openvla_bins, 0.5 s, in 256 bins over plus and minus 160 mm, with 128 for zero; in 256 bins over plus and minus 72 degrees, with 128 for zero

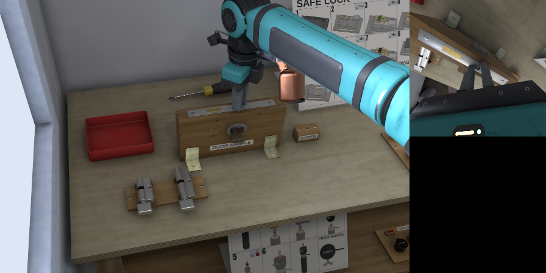R 81 -79 1054, -1 73 68, 51 -58 64, 16. Base. Camera 800, 2 -73 -68

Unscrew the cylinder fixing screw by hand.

128 128 127 129 99 101 0 128 128 128
